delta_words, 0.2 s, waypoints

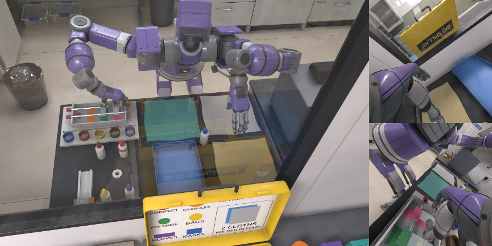R -262 1103 1015, 1 100 -1, 99 -1 17, 20, tips 17 23 106, 17 71 107, 7 43 74, -10 40 66. L 222 907 794, 0 100 0, -16 0 99, 96, tips 15 12 123, 21 -106 124, 4 -106 125, -13 -107 122. Base. Camera 1169, 4 76 64, 100 -5 0

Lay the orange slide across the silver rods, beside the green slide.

R left 1 up 42 near 7 tipaway 0t500500500i500500500m500500500r500500499 B499500500
